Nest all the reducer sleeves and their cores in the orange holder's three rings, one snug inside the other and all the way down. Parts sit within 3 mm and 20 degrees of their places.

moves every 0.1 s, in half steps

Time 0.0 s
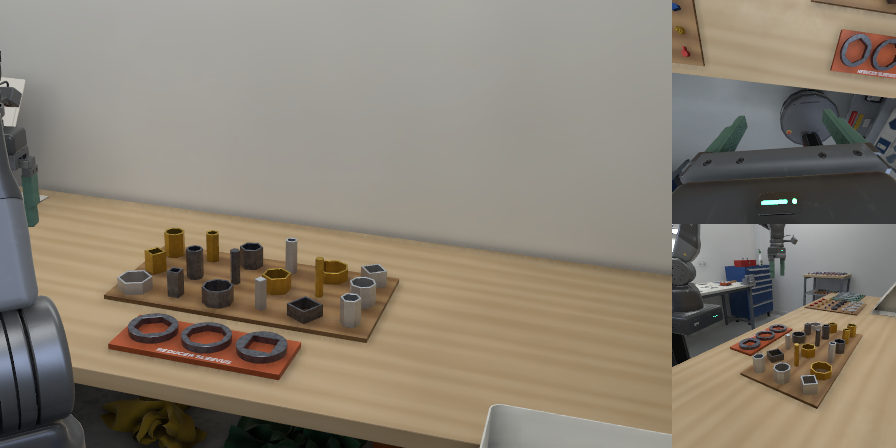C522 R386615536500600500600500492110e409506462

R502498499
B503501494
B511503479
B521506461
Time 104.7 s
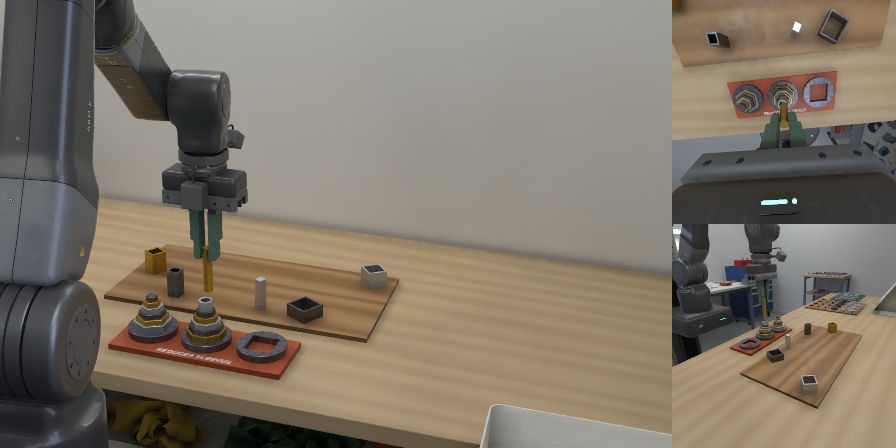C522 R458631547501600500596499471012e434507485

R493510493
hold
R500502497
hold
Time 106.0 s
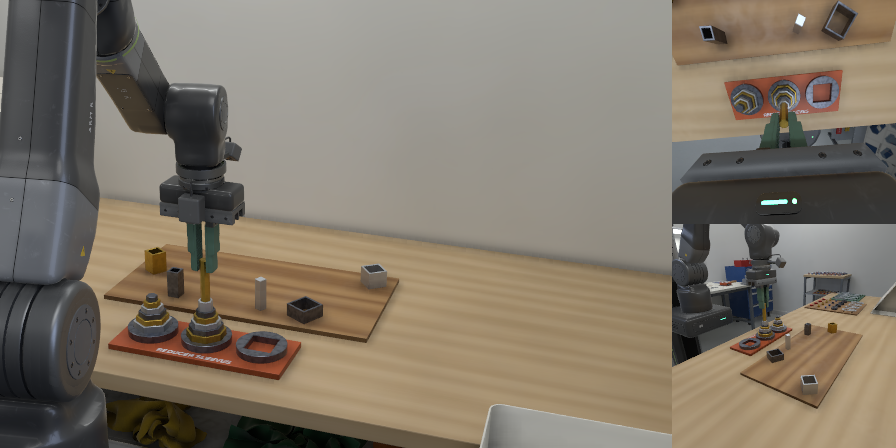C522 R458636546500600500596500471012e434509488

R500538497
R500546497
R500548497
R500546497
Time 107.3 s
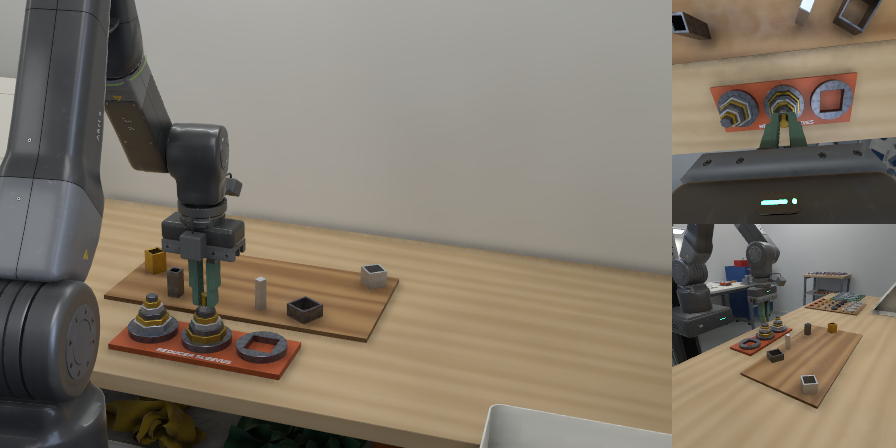C522 R458649546500600500596500471012e435514499

R500498497498500501513
R500496497500500500500
hold
hold
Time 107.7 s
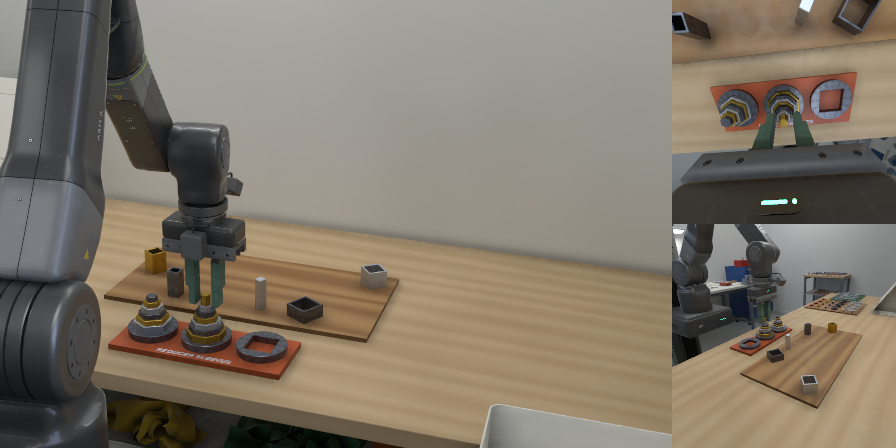C522 R458649546500600500596500471025e436514498

R499498498
R499492498
R499484498
R499478498
R500480497500500500482
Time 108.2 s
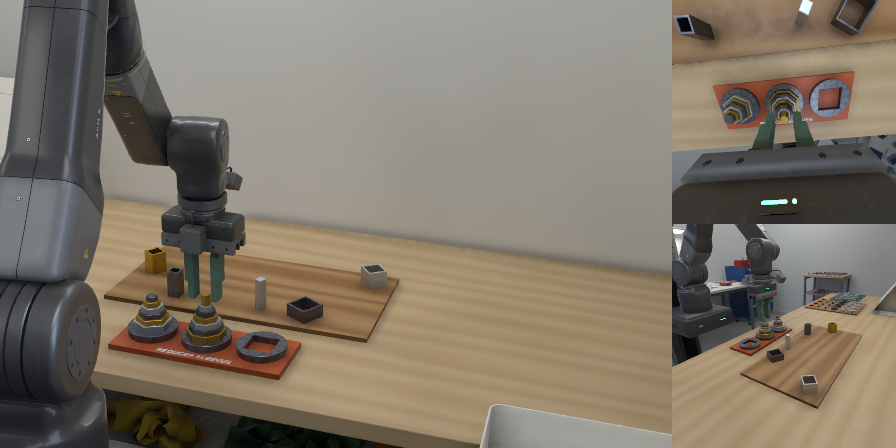C522 R458646546500600500596500471025e435513496

R502486499
R501492502
hold
hold
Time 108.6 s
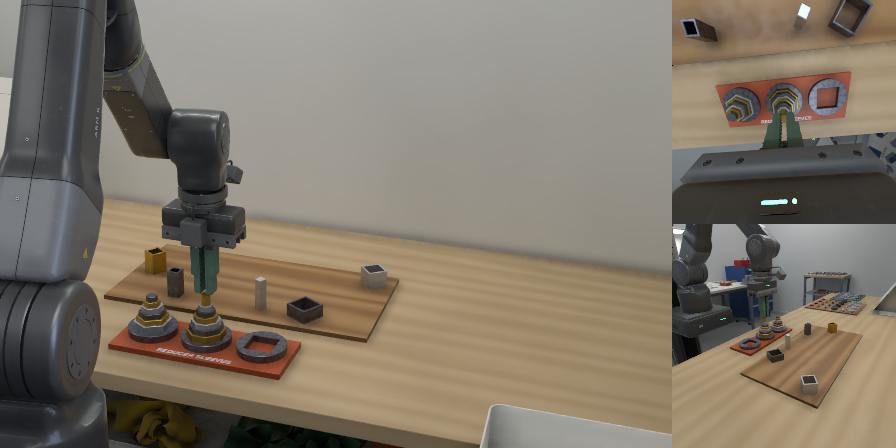C522 R458644546500600500596500471004e435512495

R499498498500500500495
hold
R499500498
R500504497
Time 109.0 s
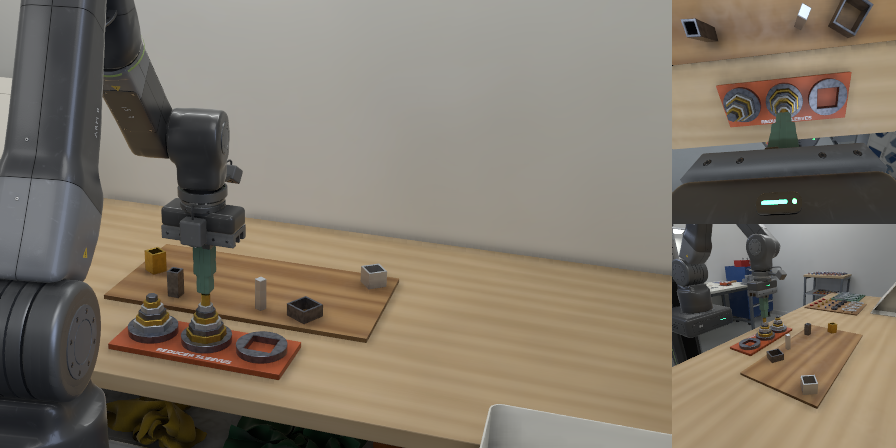C522 R458644547500600500596500471000e435512495

R500506497
R499510498
R499514498
R499520498
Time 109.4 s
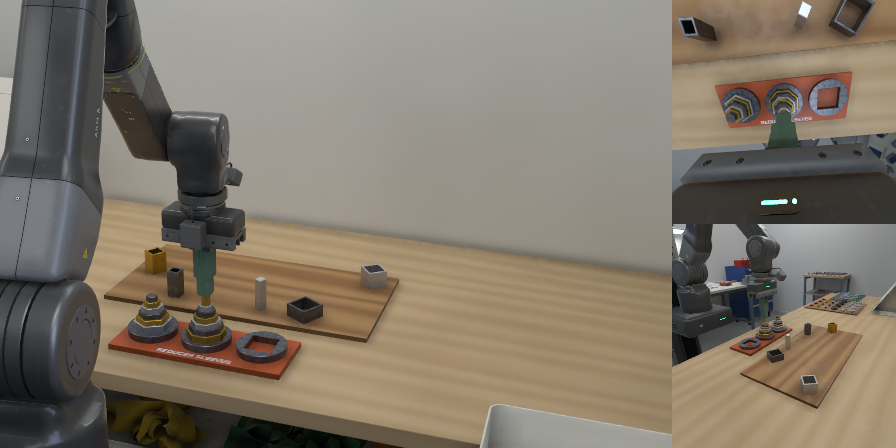C522 R458645546500600500596500471000e435512496

R499526498
R499524498
R499520498
hold
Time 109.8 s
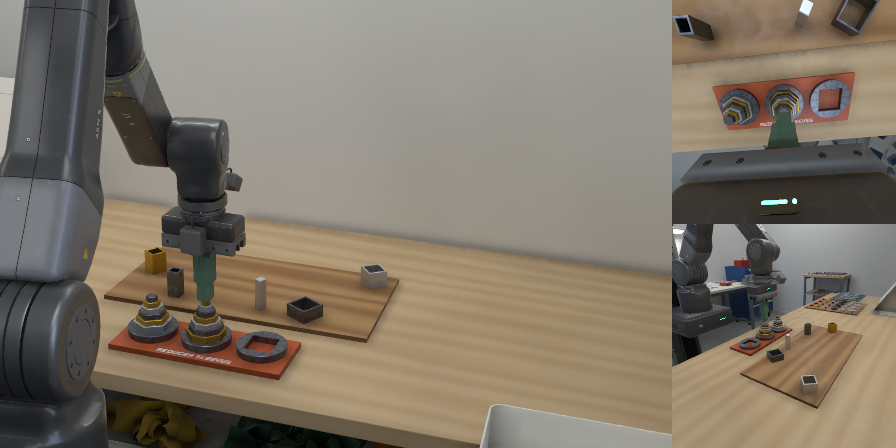C522 R458647546500600500596500471000e435513497

hold
R499506498
R502496499
R506486501500502500500
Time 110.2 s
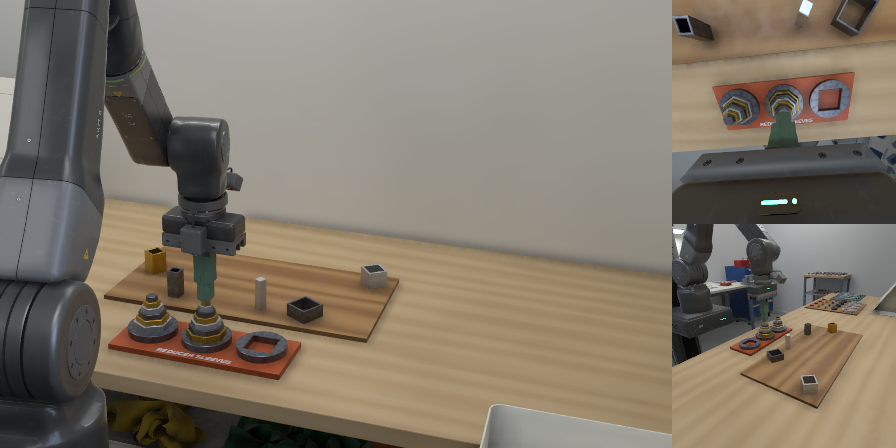C522 R458647546500600500596500471000e435513497

R512478506501506502540
R531480520501512502540
R553488533500520500540
R570496544500528500540
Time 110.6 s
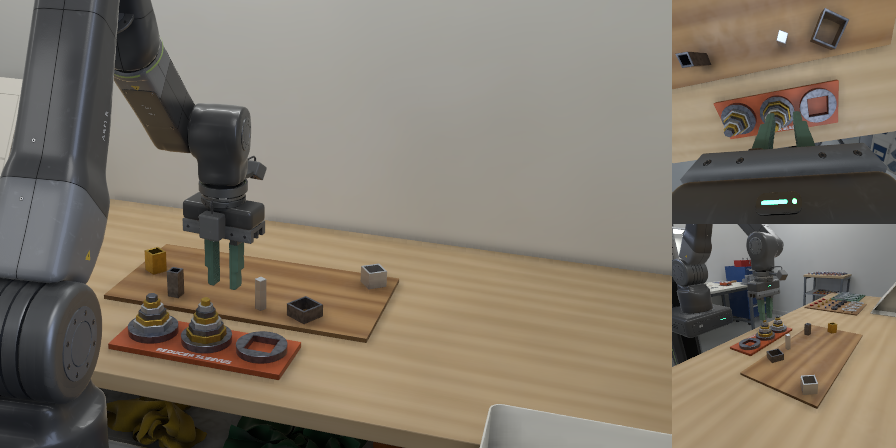C522 R466643552500600500592500460036e439514497

R578500548500532500528
R582502550500534500500
R582506550502534499500
R578524548502532499500
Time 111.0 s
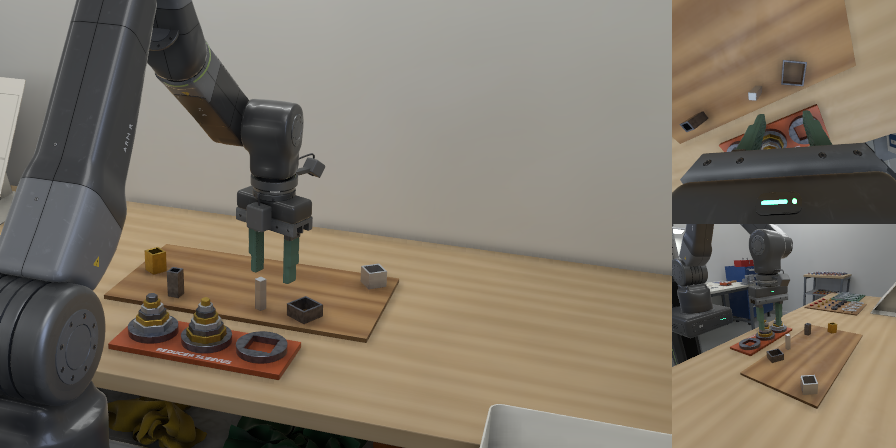C522 R484645563499600500579501438053e448520505

R570542544499528498500
R551556535499520498500
R532558521502514499500
R513540508
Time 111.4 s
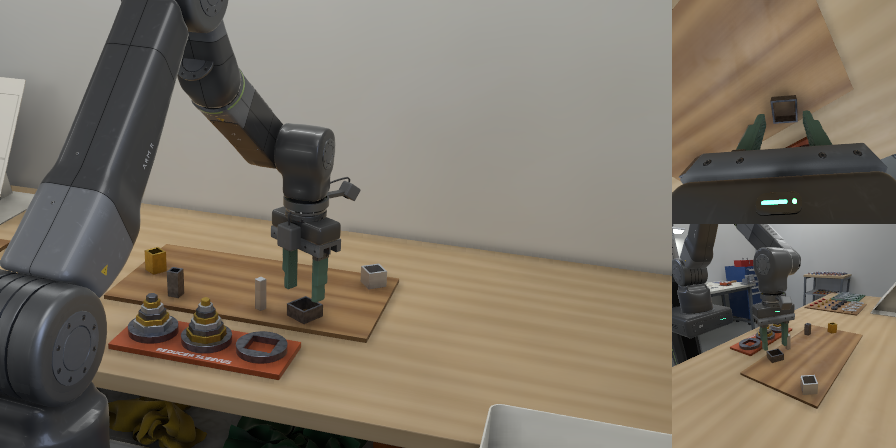C522 R494655569500600500570500429053e456531515

R503522500
hold
R499502498
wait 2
R499508498
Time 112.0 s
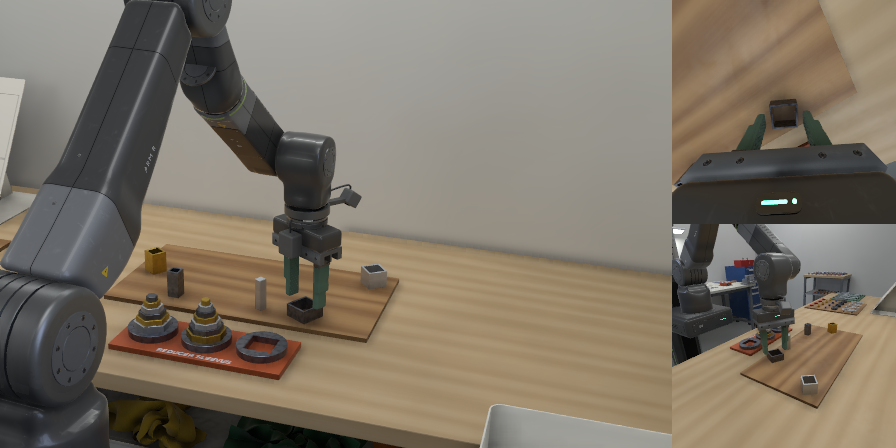C522 R494658569500600500569500428053e457533517

R499518498
R499522498
R499520498500500500480
R499514498
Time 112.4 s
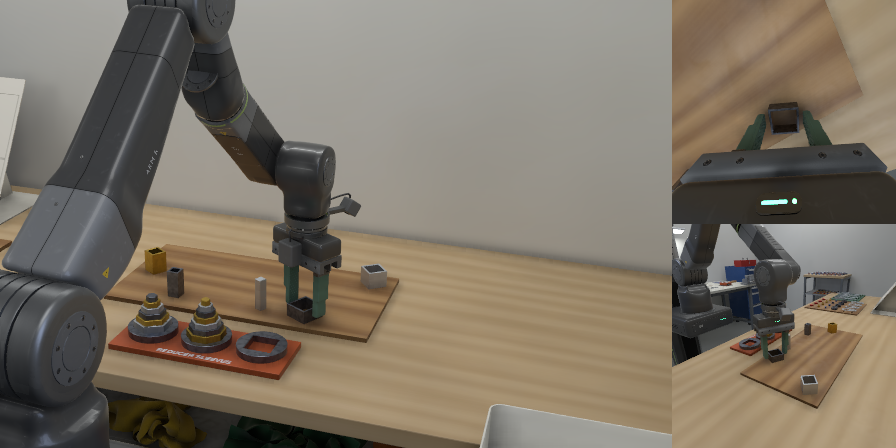C522 R494662569500600500569500428053e457535519

R499508498
hold
hold
R499498498500500500490
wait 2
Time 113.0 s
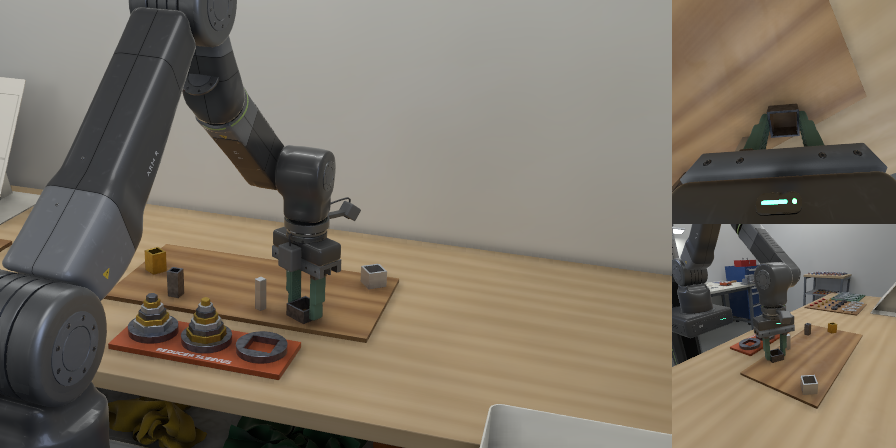C522 R494664569500600500569500428040e458536519

R498488494500498500500
R494476487500494500500
R486466470500486500500
R478464455500478500500
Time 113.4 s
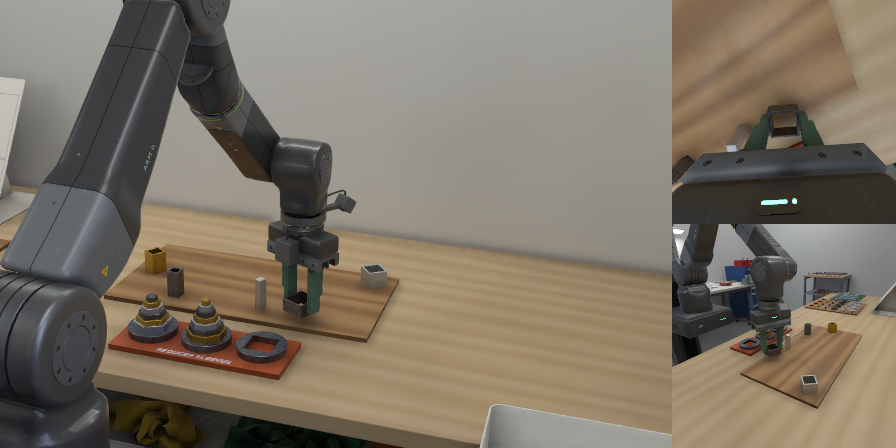C522 R492659565500600500575500433040e456532516

R471474442500472500500
R467488435500468500500
R465498434500468500500
R465498434500468500500
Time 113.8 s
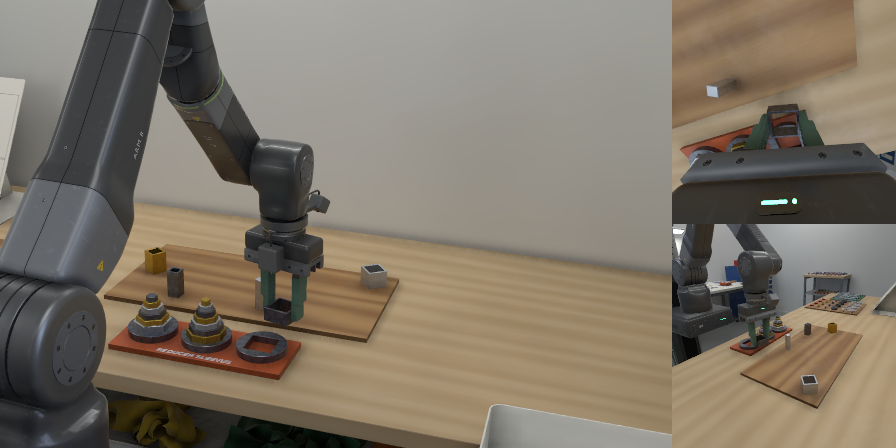C522 R485657552500600500588500452040e453524508

R467498435500468500500
R470498440500470500500
R478500455500478500500
R485502472500486500500
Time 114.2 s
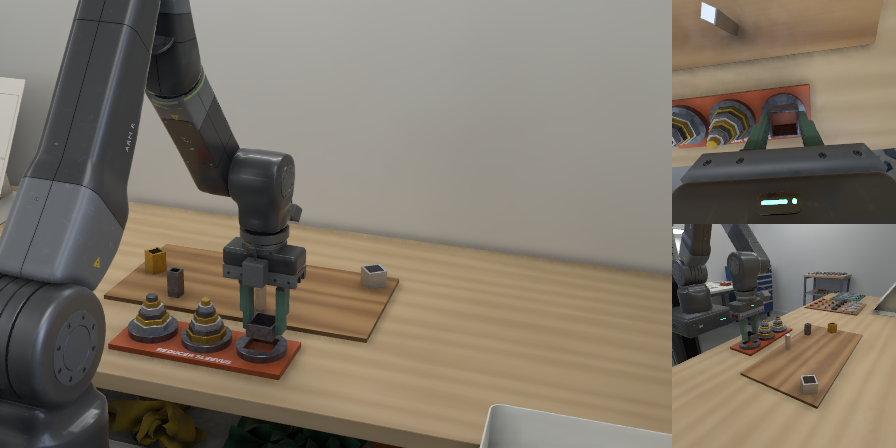C522 R480657542500600501595500469040e450519503

R494506487
R498510494498498501500
R500508497
hold
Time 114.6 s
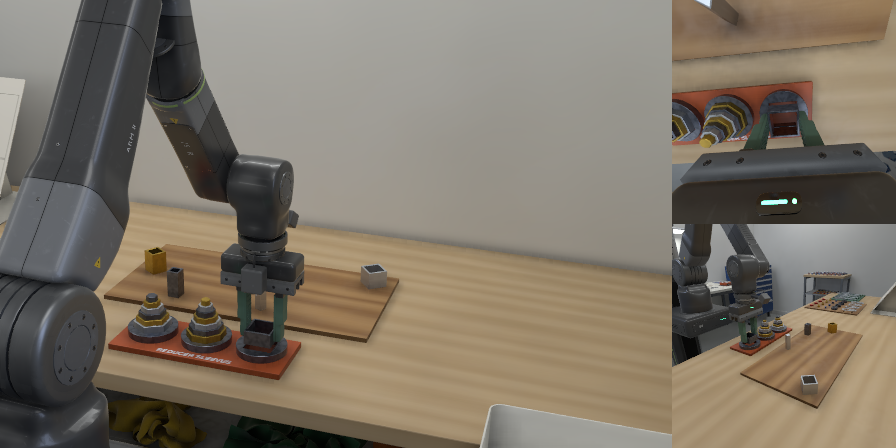C522 R479659540499600500596501472040e450520504

R499498498502500499500
hold
hold
hold
R500500500
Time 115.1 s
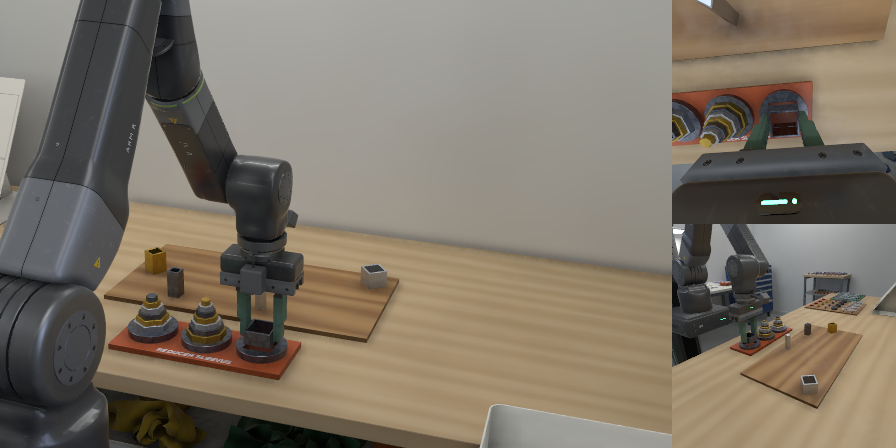C522 R479659540500600500596500472040e450520504

R498504501
R497506500
R499508498
R500510497
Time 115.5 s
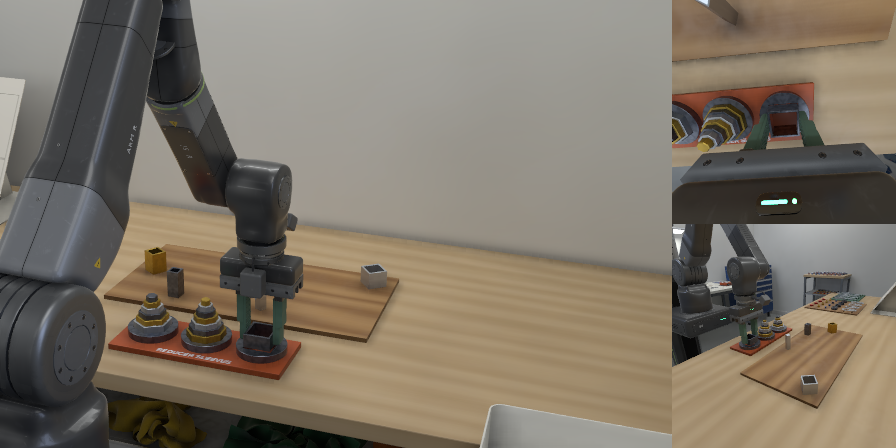C522 R479660540500600500596500472040e450521505

R500512497
R499512498
R499516498
R499516498
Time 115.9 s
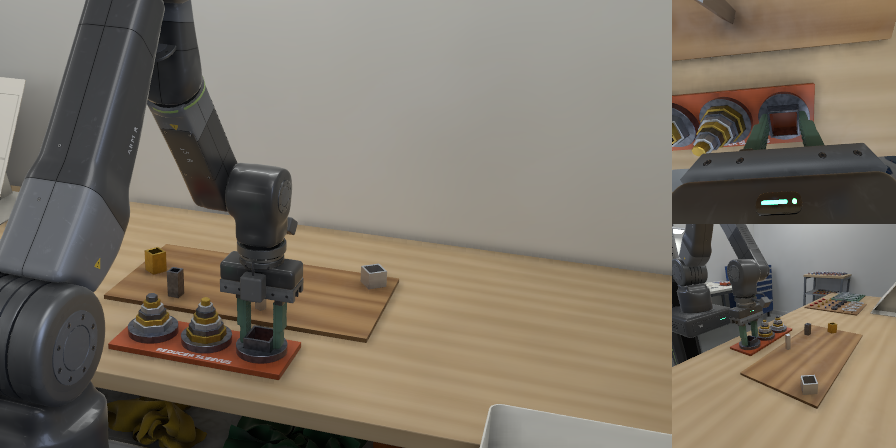C522 R479662540500600500596500472040e450522506

R499518498
hold
hold
R499508498500500500510
R499500498500500500513
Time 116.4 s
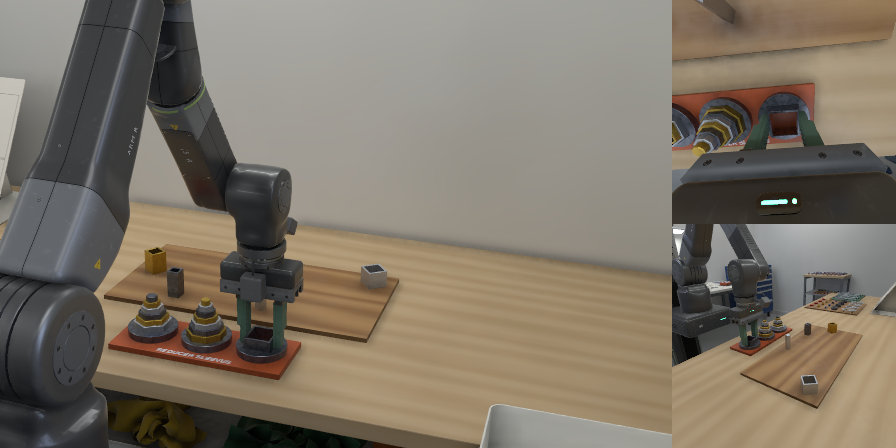C522 R479662540500600500596500472043e450522506

R499498498
hold
hold
R499496498
R499484498
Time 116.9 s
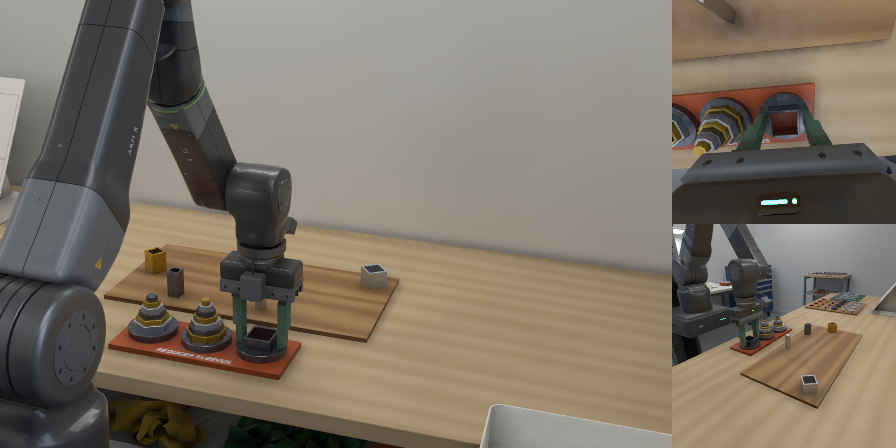C522 R479661540500600500596500472053e450521506

R501470502500498500500
R512464516500494500500
R527468535500488500493
R544480559500480500500
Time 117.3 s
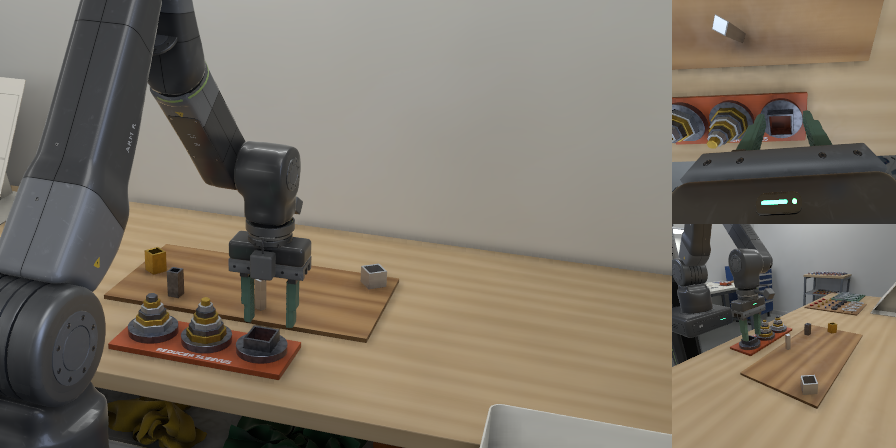C522 R482655544500600500597500476053e450519503

R556492578500476500500
R562498588500472500500
R565500589500472500500
R566500590502472499500
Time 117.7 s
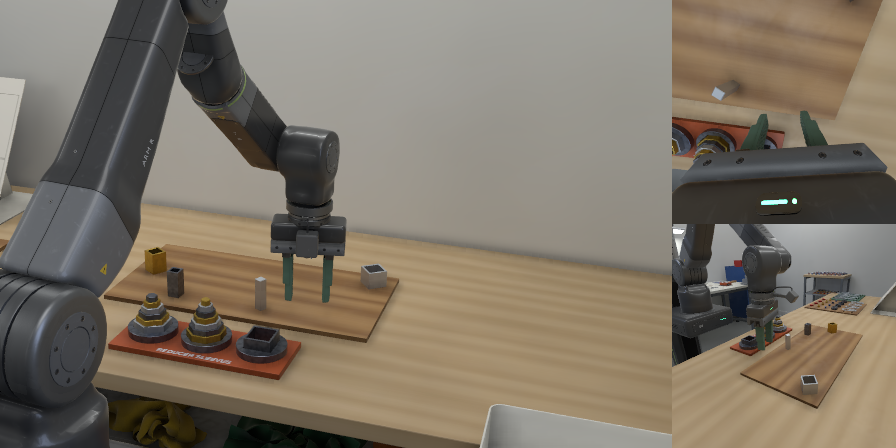C522 R497654565499600500600501498046e457528512

R564498590502472499500
R564498590502470499500
R564500590502470499500
R564500590502472499500
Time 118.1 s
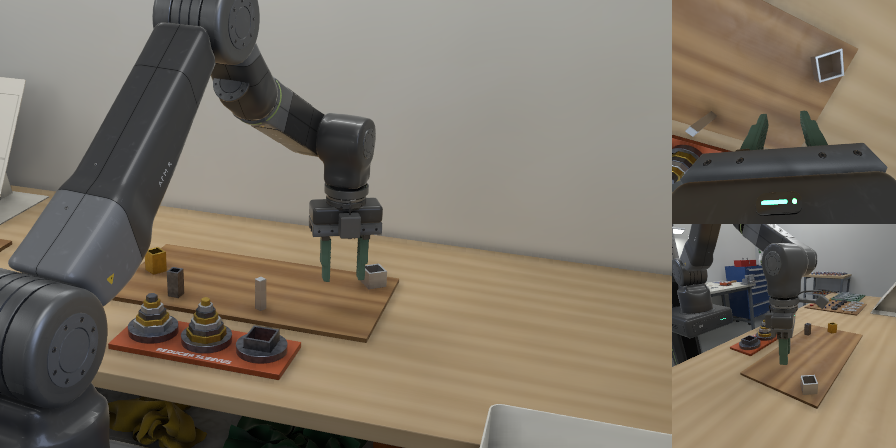C522 R511654584500600500598500520046e464541521

R562498588500474500500
R557498577502476499500
R545500564502480499500
R527504538502488499500
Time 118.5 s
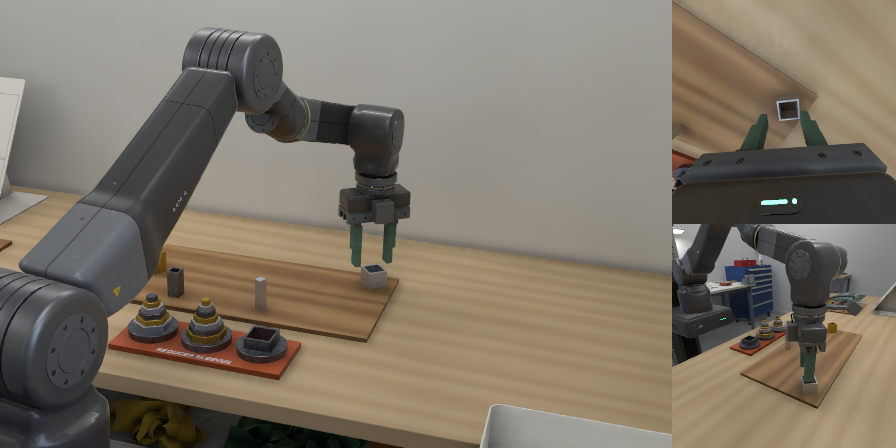C522 R522654600500600500593501536046e471558530

R512510516502494499500
R502508503
hold
hold
hold
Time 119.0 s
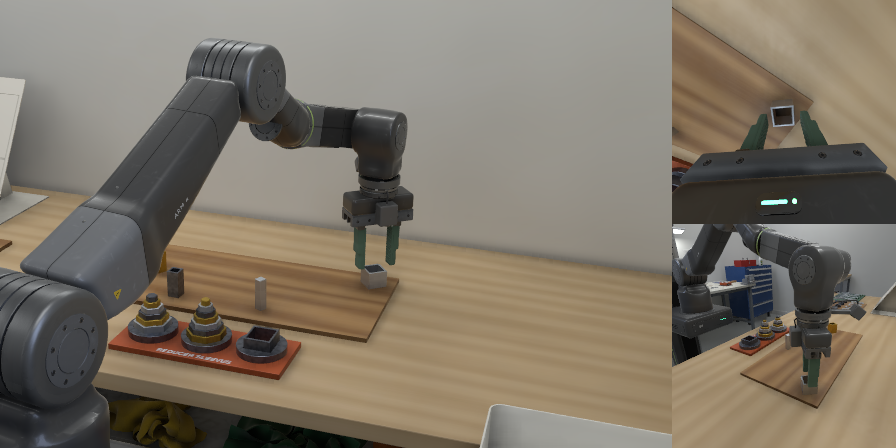C522 R523656601500600500593500537046e472562532

hold
R496508498
R496516498
R497522500
R499520498500500500480
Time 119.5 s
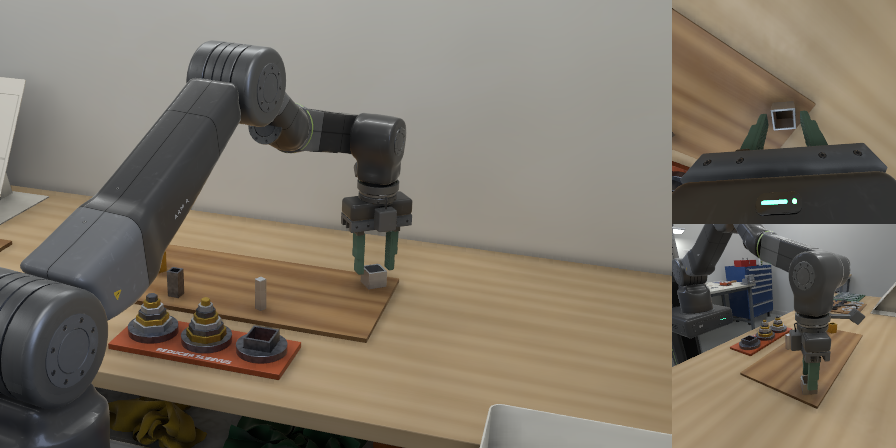C522 R523659601500600500593500537046e472563532

R499514498
R499506498
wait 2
R499500498500500500490
hold
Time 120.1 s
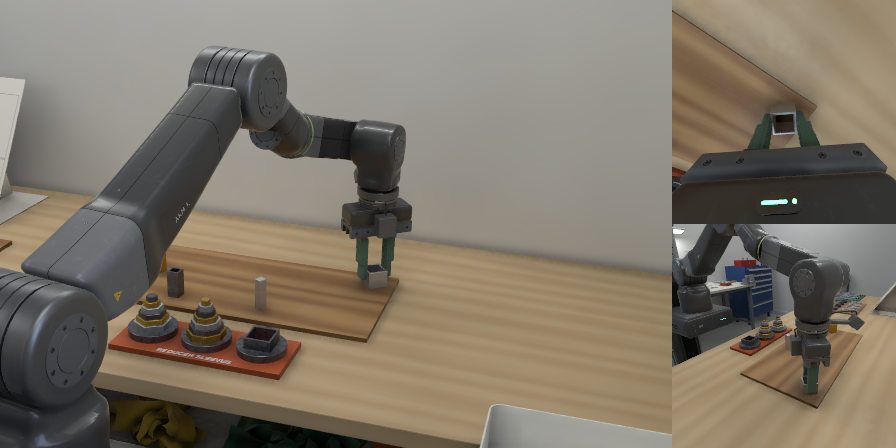C522 R523661601500600500593500537033e472564533

R497494495500502500500
R492482489
R480464475500508500500
R466444455500514500500
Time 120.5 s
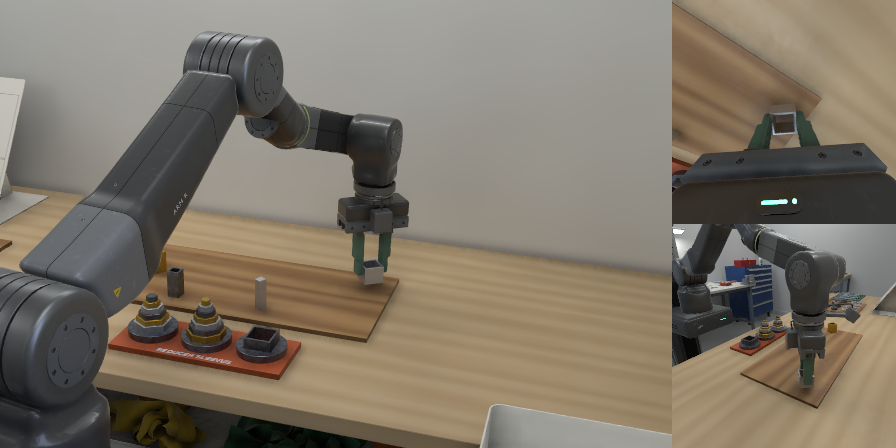C522 R521658598500600500594500535033e471559531

R454444435500520500500
R444464422500524500500
R441486417500526500500
R441494417500526500500
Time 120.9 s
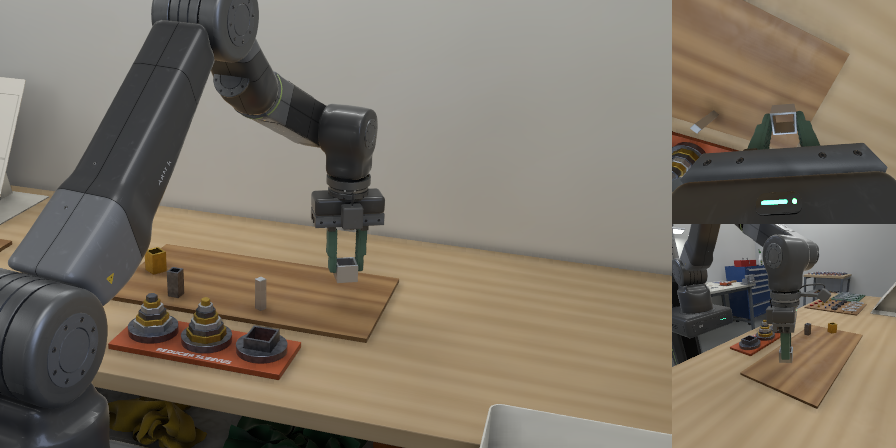C522 R508651581500600501599500516033e464540521

R441496417500526500500
R439498418498526501500
R439498418498526501500
R440498415498526501500
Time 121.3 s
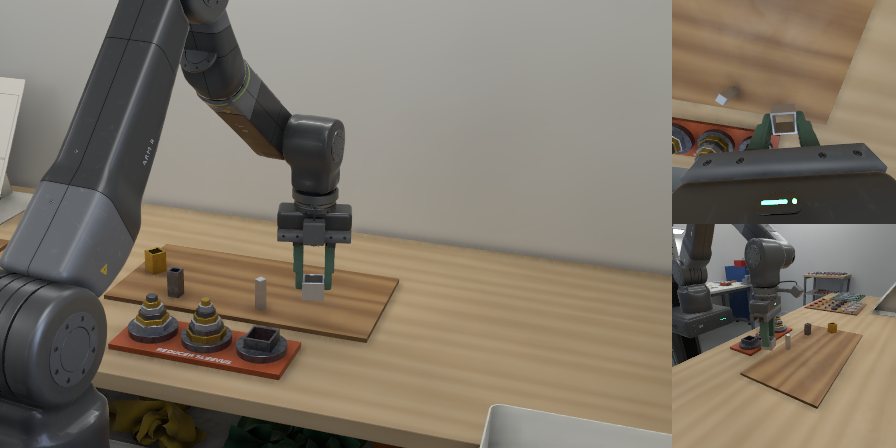C522 R496650563500600500600500496033e457528511

R441498414500526500500
R441498417500524500500
R444498422500524500500
R449500428498522501500
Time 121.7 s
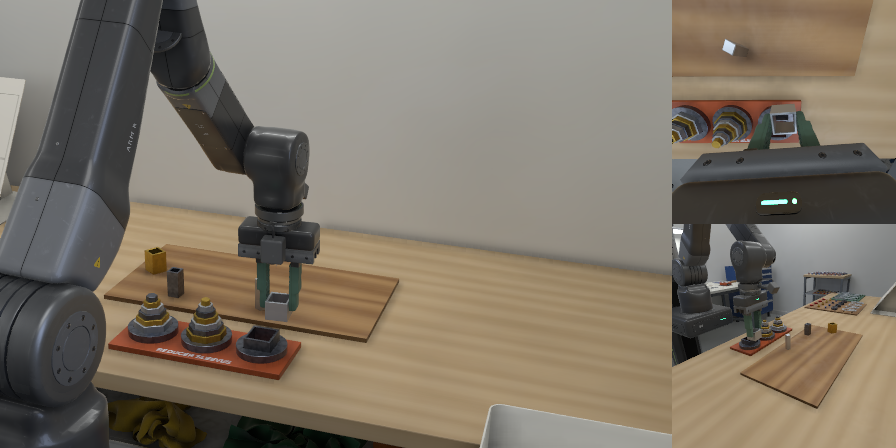C522 R484650546500600501598500478033e450519502

R461504445498516501500
R476510466500510500500
R488510484
hold
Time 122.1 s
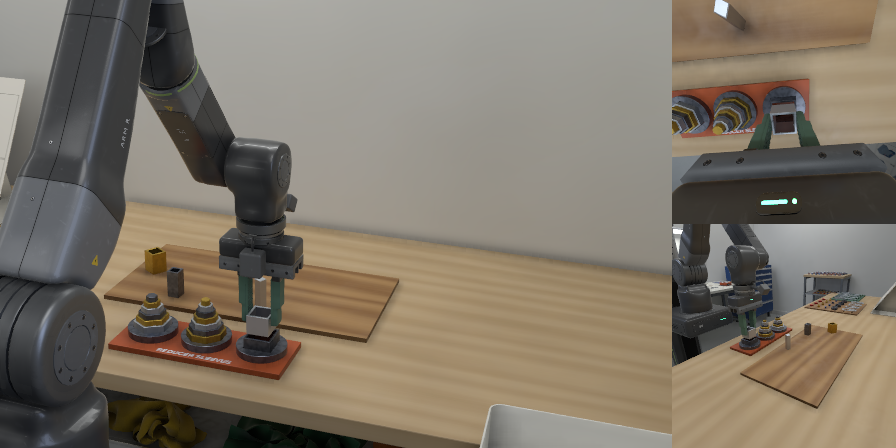C522 R479652540500600500596500472033e448516499

hold
hold
R499502498
R499504498
R499506498
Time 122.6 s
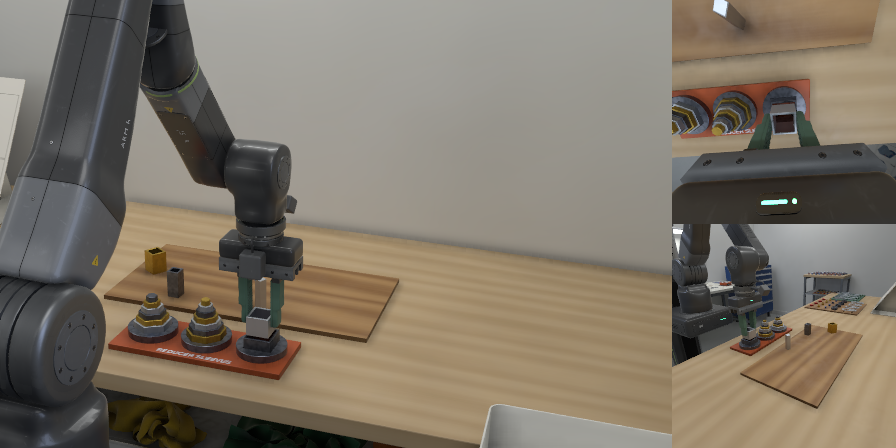C522 R479653540500600500596500472033e448517500

R499506498
R500510497
R502514499
R499522498
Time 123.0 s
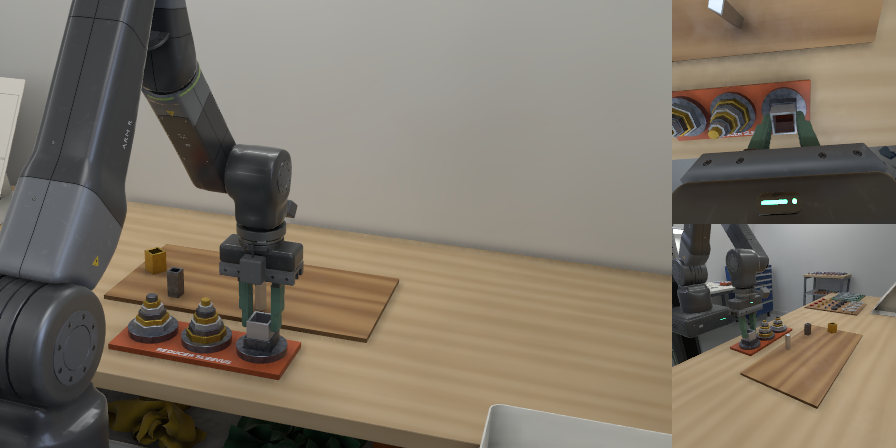C522 R479655540500600500596500472033e449518501

R499528498
R499530498
R499530498
R499526498
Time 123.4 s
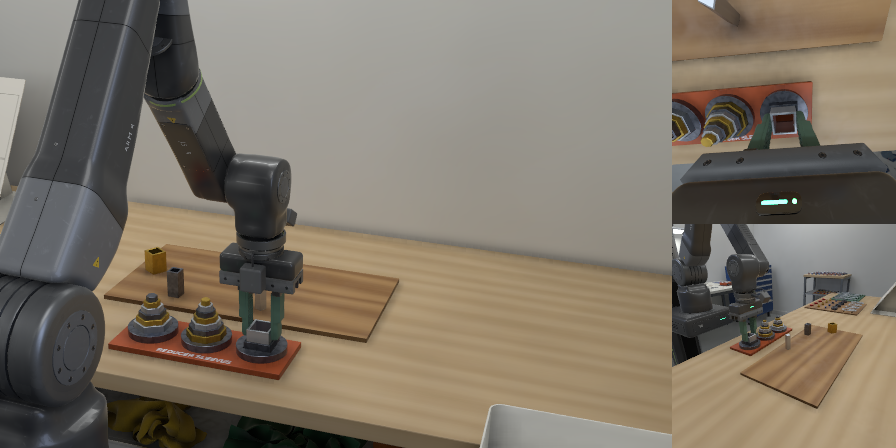C522 R479659540500600501596500472033e449520504

R499520498
R499518498
hold
hold
R499508498498500501510
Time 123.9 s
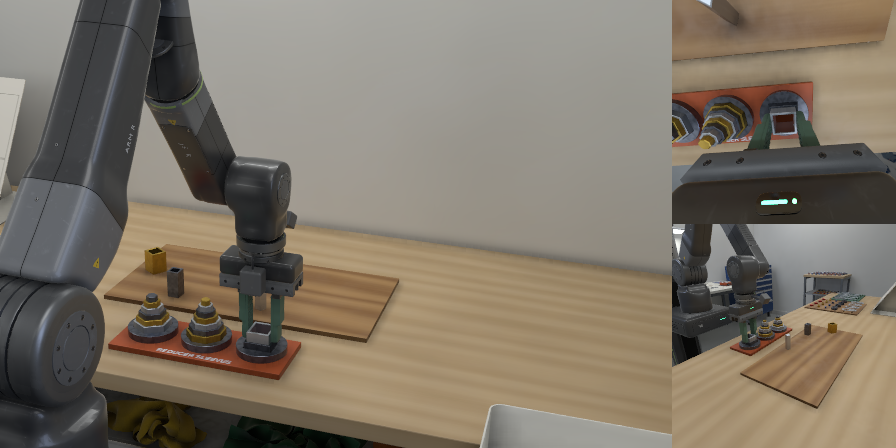C522 R479659540500600500596500472033e450520505

R499500498498500501513
R499498498
hold
hold
R499496498
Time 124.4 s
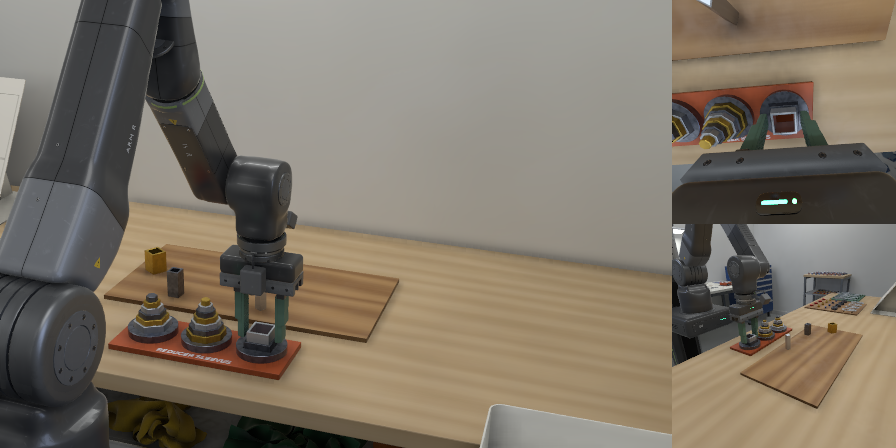C522 R479659540500600500596500472046e450520504

R499484498
R497470502
R486460515502504499500
R473462534500510500493
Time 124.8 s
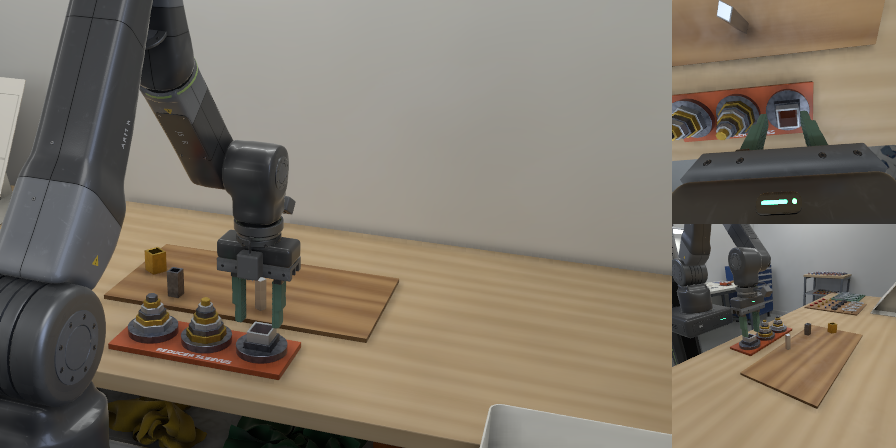C522 R477653543500600500595500470046e448517501

R454476557500514500500
R441492576500518500500
R432500585500522500500
R432498587501522502500
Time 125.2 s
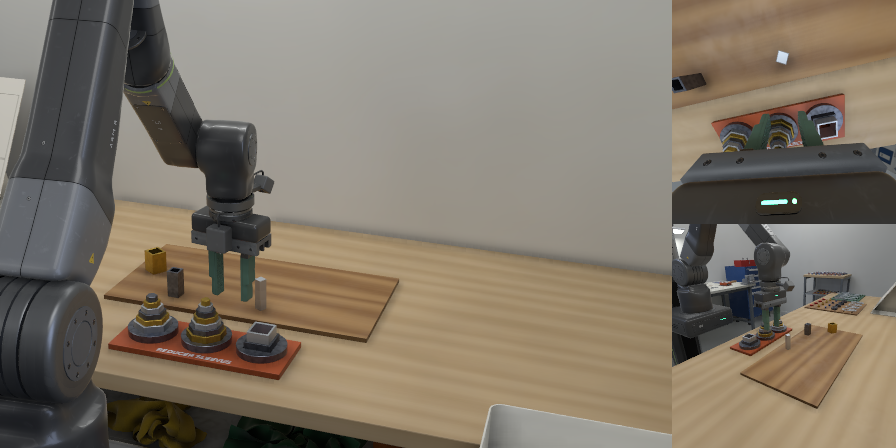C522 R465651559500600500590500457039e440519506

R432498587501522502500
R432498587501522502500
R432500587500520500500
R432500587500520500500
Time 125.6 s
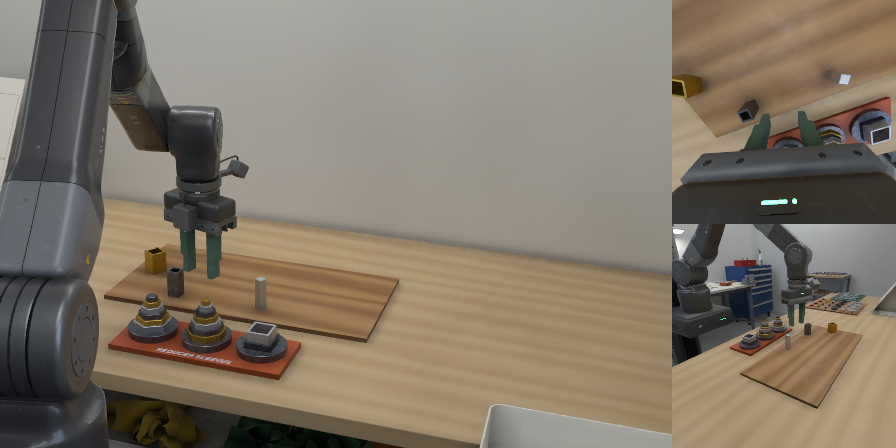C522 R450651578500600499582499443039e432526515

R432498587503522500500
R432498587503522500500
R432498585501522502500
R434500583501520502500
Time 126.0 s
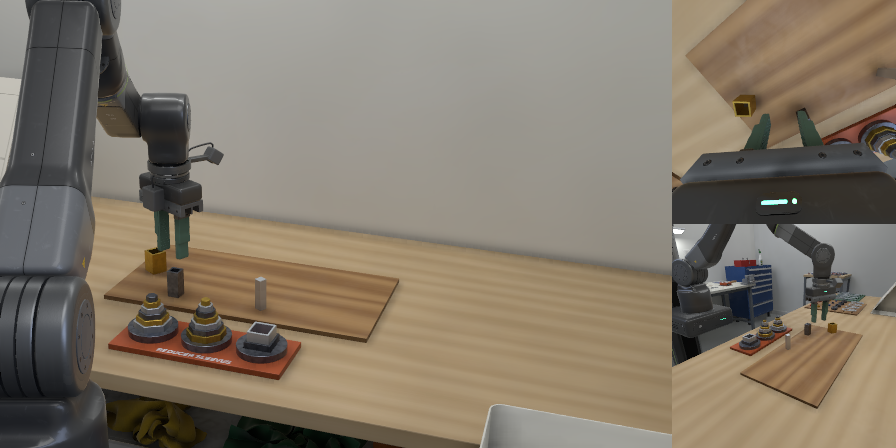C522 R437651595500600500573500432039e425534524

R443502575500518500500
R454504560500514500500
R474512536503510500500
R489516513
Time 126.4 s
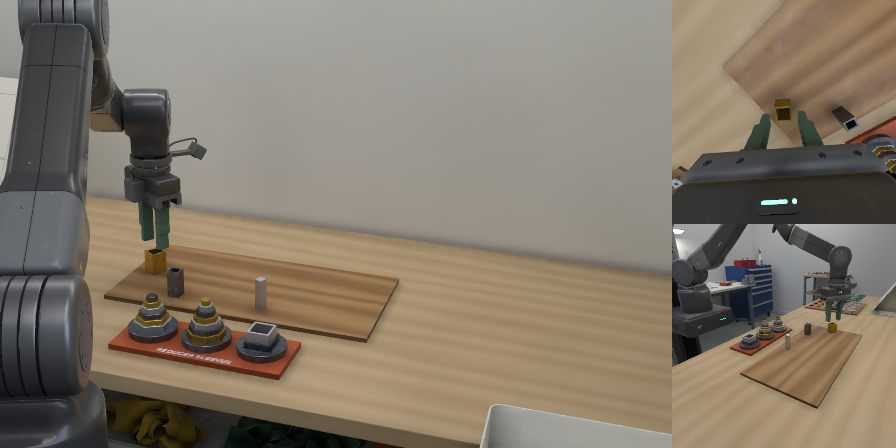C522 R427653609500600500565500424039e419544530

R498512501
hold
hold
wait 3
R503498498
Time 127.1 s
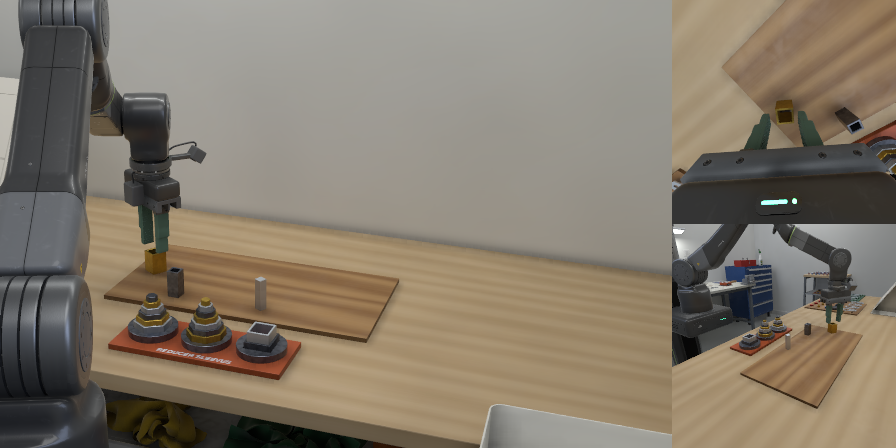C522 R427654609500600500565500424039e419545531

hold
hold
hold
R500506497
R502516496
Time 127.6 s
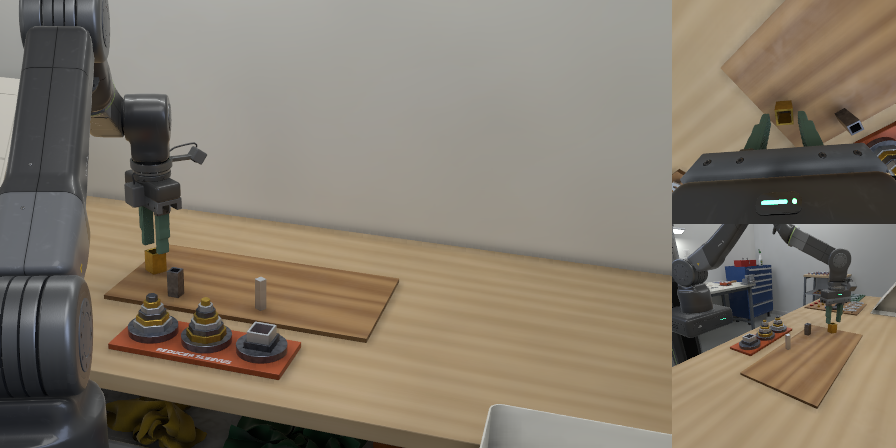C522 R427655609500600500565500424039e419545531

R502522496
R500522497500500500480
R500514497
R502506499
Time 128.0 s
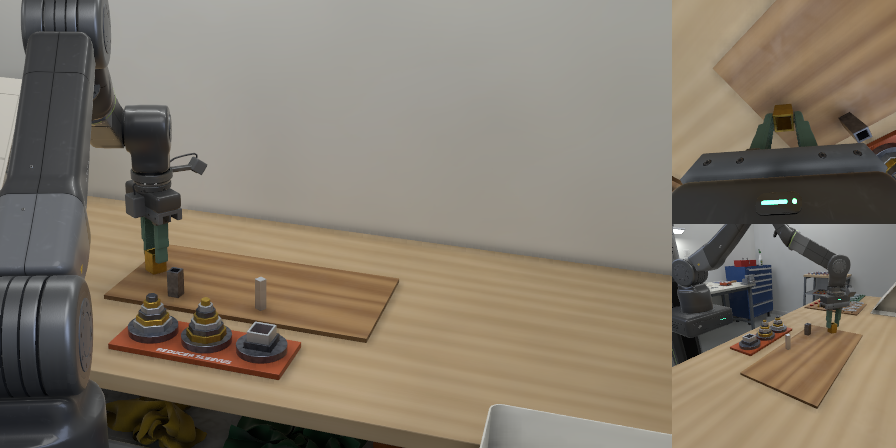C522 R427659609500600500565500424026e419547533

R502500499
R502500499500500500490
hold
R502498496
R504490492
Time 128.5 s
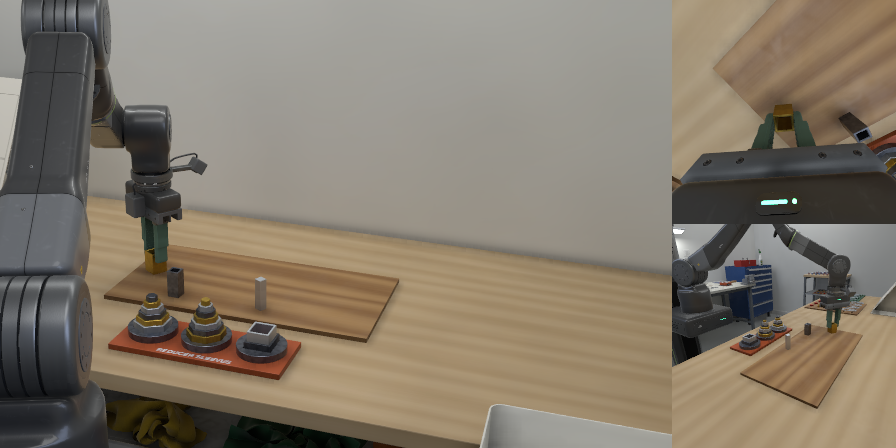C522 R428659608500600500565500424026e419547533

R513476484500496500500
R527448466500492500500
R541428444500486500500
R552426429500484500500
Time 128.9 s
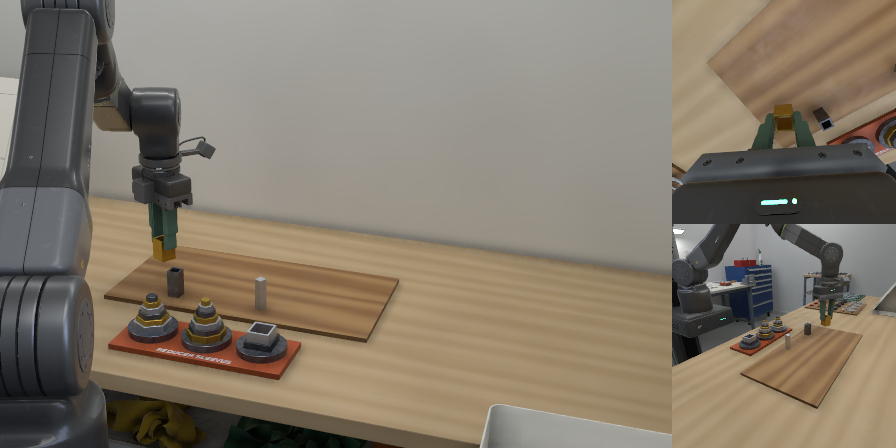C522 R434648600500600501571500429026e422538526

R561442420500482500500
R564466418498480501500
R563486416498480501500
R561496417499480498500
